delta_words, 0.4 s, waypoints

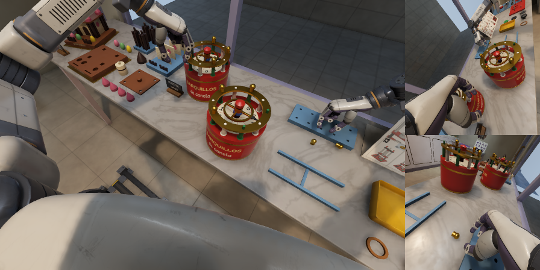R 468 488 351, -15 95 -27, -86 0 50, 15, tips 15 26 124, 15 68 125, 6 44 74, -10 40 66, -22 39 59. L -80 280 466, 0 100 0, -98 0 -17, 37, tips 15 -21 124, 24 -73 126, 6 -73 125, -10 -40 66, -21 -39 59. Camera 552, 0 84 54, 100 0 0

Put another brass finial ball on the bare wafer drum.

R left 4 down 14 near 4 tipnear 3 cw 18 tipleft 3 close 1t500500500i500500500m500500500r500500500l500500499 L right 0t500500500i500500500m500500500r500500500l500500500
